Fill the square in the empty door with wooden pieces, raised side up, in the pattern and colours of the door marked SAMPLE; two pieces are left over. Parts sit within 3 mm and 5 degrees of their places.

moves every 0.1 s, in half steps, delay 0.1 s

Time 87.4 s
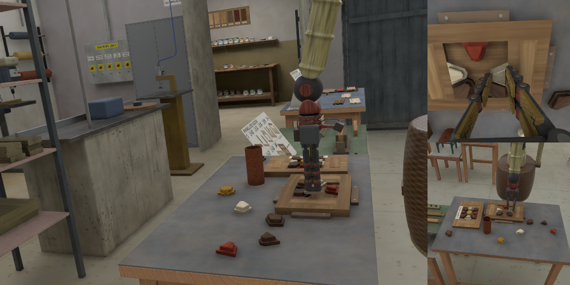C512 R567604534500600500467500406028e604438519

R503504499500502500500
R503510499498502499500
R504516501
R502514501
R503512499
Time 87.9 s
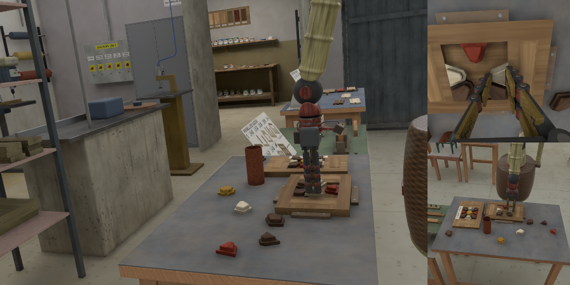C512 R567606534500600500466500406028e602439520

R503508499
hold
hold
R502498501500500500510
R502498501500500500508
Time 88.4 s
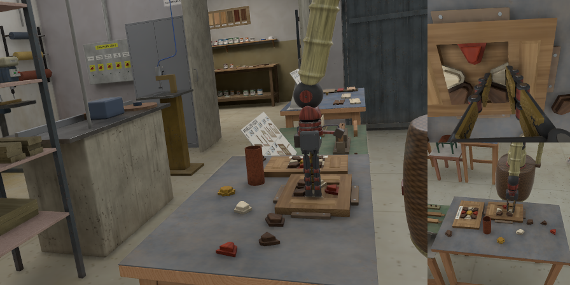C512 R567608534500600500466500406028e601441521

hold
hold
hold
hold
hold
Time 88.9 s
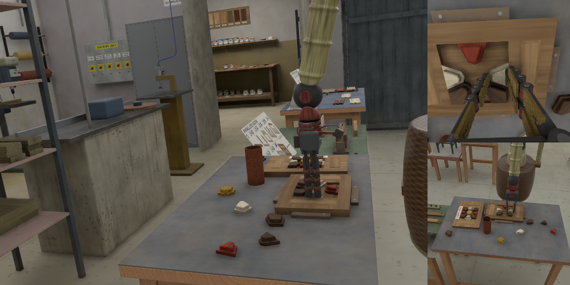C512 R567608534500600500466500406036e600441521

hold
R503490499
R503480499
R501470498500498500500
R498466496500496500527
R481468485499486502500
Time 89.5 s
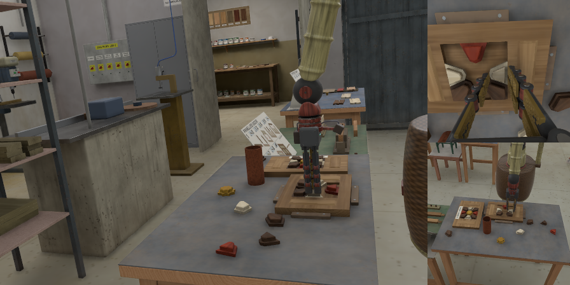C512 R567605533500600500467500406036e602439520

R464474471499474502500
R445484453500460500500
R429494440500450500500
R421500432500444500500
R419500431500442500500
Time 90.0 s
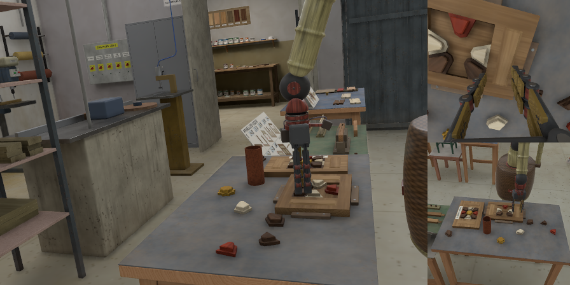C512 R556600524500600500492500400049e600437513

R421504432499442502500
R426510435499446502500
R438512448499454502500
R454514461499466502500
R476512479498480503500
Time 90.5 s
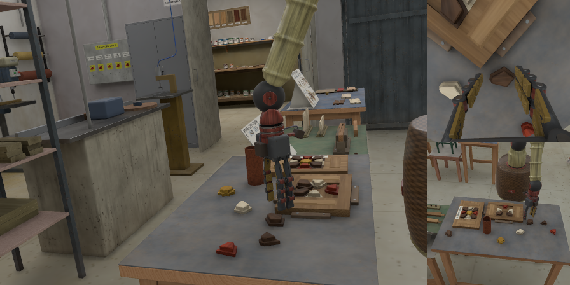C512 R535603507500600501543501410063e589444502

R492506490
R501500498499498502500
R502498501
hold
hold
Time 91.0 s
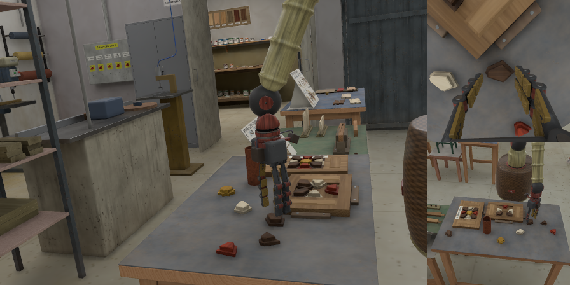C512 R532605504500600500548501412063e587446501

R502504501
R502514501
R503520502
R503520502499500502478
R504516501
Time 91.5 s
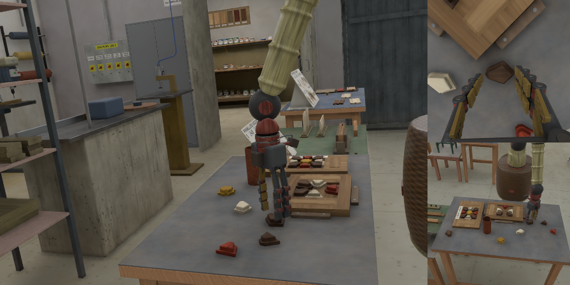C512 R532608504500600500548501412063e585448501

R504512501
Re482510498
hold
hold
hold
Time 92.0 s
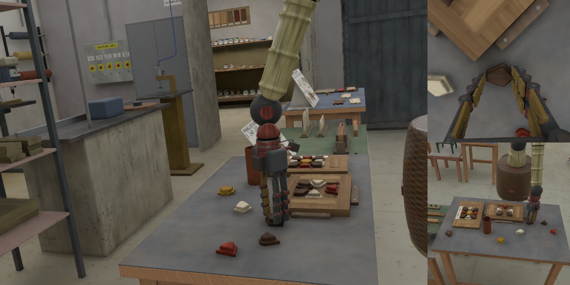C512 R532611504499600500548500412051e583450501

hold
hold
R503486499
R503474499
R505456503500498500500
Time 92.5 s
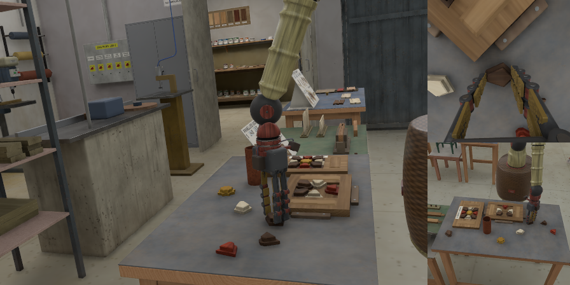C512 R532610504499600500548500412048e584450501

R510448510500492500500
R526448525500478500500
R548456540501464498500
R567472558500446500500
R580486571500434500500
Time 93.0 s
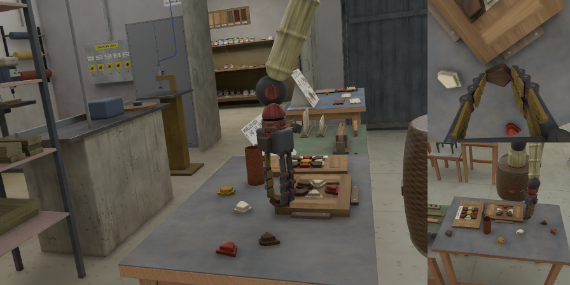C512 R539599510499600500564501423048e592441503

R590496578501428498500
R590496578501426498500
R593498577501424498500
R590498578503424499500
R591498579503424499500
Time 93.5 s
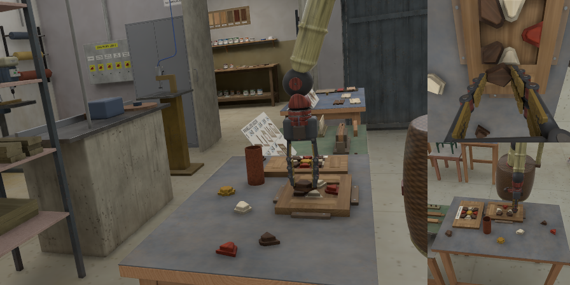C512 R561598530499600499597501477048e603435515

R590500578503426499500
R583506573501432498500
R572512561501442498500
R550516544501458498500
R530518527503474499500
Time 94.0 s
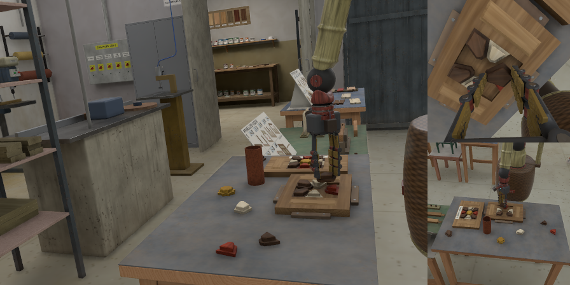C512 R580600547499600499595501531048e613434527

R515514513503488499500
R507508504
R503502499
R501500498
hold
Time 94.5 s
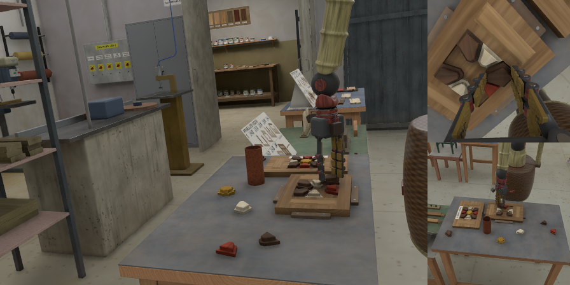C512 R584604550500600500591500542048e613436531

hold
R502504501500498500500
R502510501
R502514501
R502514501
R503512499
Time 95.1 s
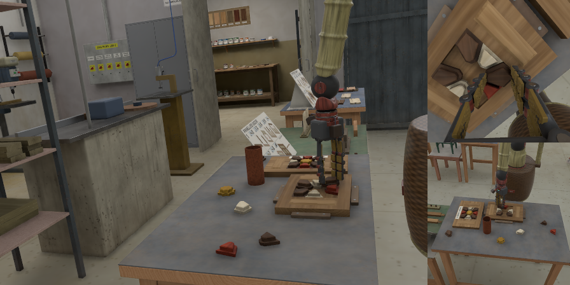C512 R584605551500600500590500543048e611438532

R504508501
R503502499
R503500499
hold
hold
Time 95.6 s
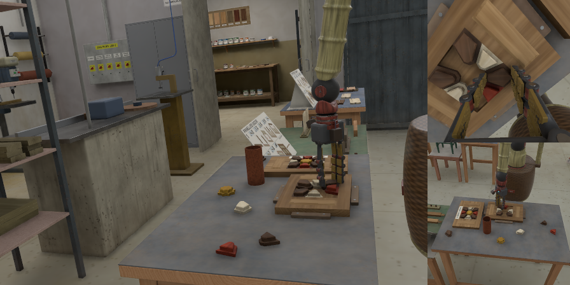C512 R584608551500600500590500543048e610439533

hold
hold
R503498499500500500510
R503498499500500500508
hold
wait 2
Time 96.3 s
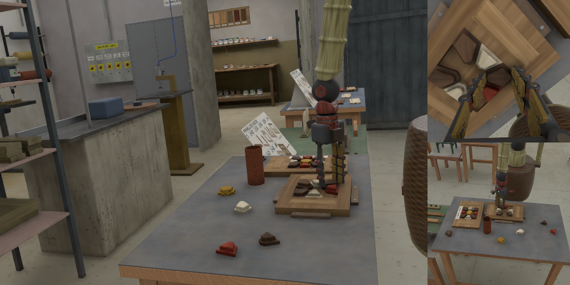C512 R584608551500600500590500543054e610439533

hold
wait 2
R502488501
R502480501
R501470503
R500466507500500500507
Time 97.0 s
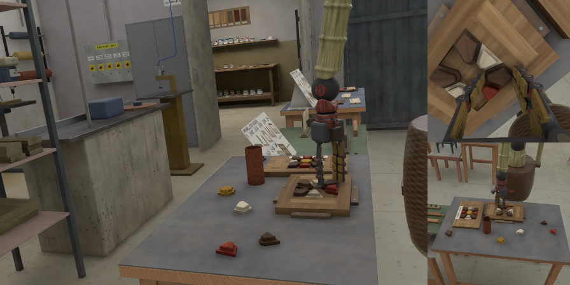C512 R584607551500600500590500543056e611438532

R489468527500502500500
R480476551
R468486580498504499500
R460494601500506500500
R455498612500508500500
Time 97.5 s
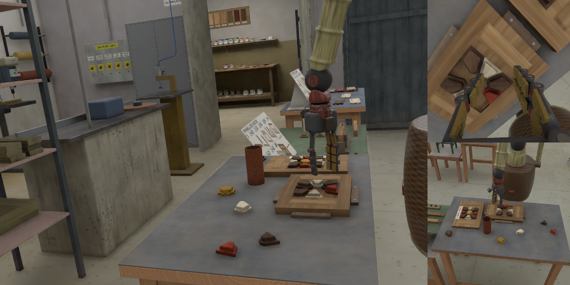C512 R580600560500600500591500542061e613436535

R455498617502506501500
R455496617502506501500
R455496617502506501500
R453496616502508501500
R451498614502508501500
